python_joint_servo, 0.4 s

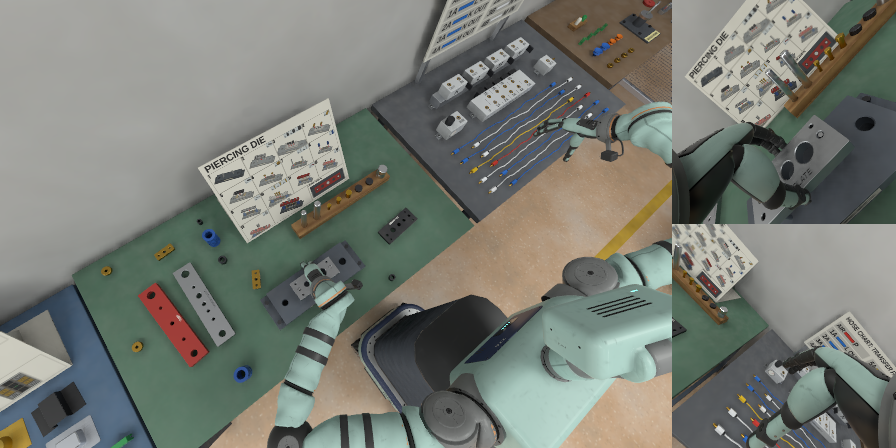R joints 62 135 -42 116 139 -68 30, 377 -439 1184, 0 0 -100, 100 0 0, 81, tips 13 -10 103, 20 89 104, 5 90 105. L joints 58 76 -54 123 73 -82 90, 493 251 930, -2 -1 -100, -100 0 2, 51, tips 13 -8 105, 20 -72 105, 5 -72 105. Torso joints 236. Base. Camera 355 367 1844, 24 -27 -93, -59 -80 8
right.servo_j([1.081, 2.351, -0.736, 2.017, 2.433, -1.182, 0.527])
right.gripper.move(0.081)
right.move_thumb(0.013, -0.010, 0.103)
right.move_index(0.020, 0.089, 0.104)
right.move_middle(0.005, 0.090, 0.105)
left.servo_j([1.012, 1.323, -0.948, 2.144, 1.279, -1.423, 1.570])
left.gripper.move(0.051)
left.move_thumb(0.013, -0.008, 0.105)
left.move_index(0.020, -0.072, 0.105)
left.move_middle(0.005, -0.072, 0.105)
torso.move(0.236)
base.move(0.000, 0.000, 0.000)

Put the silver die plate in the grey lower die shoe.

right.servo_j([1.084, 2.353, -0.740, 2.018, 2.434, -1.180, 0.523])
left.servo_j([0.957, 1.285, -0.968, 2.122, 1.186, -1.387, 1.573])
left.gripper.move(0.036)
left.move_thumb(0.017, -0.052, 0.090)
left.move_index(0.018, -0.046, 0.100)
left.move_middle(0.004, -0.050, 0.099)
